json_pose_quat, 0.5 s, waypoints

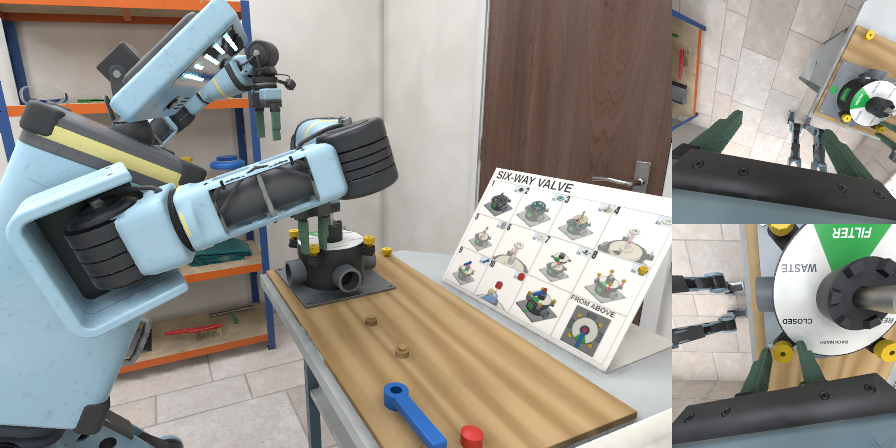R 444 -44 131, 0 1 -100, 99 13 0, 35. L 489 317 346, 0 0 -100, 0 -100 0, 110. Base. Camera 59 -871 442, 45 85 -28, 88 -48 -3
{"right": {"position": [0.444, -0.044, 0.131], "rotation": [0.006, -0.660, -0.751, -0.004], "gripper": 0.035}, "left": {"position": [0.489, 0.317, 0.346], "rotation": [0.000, 1.000, 0.001, 0.000], "gripper": 0.110}, "base": [0.000, 0.000, 0.000]}

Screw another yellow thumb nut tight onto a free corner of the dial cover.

{"right": {"position": [0.444, -0.044, 0.130], "rotation": [0.003, -0.187, -0.982, -0.006]}, "left": {"position": [0.489, 0.317, 0.345]}}
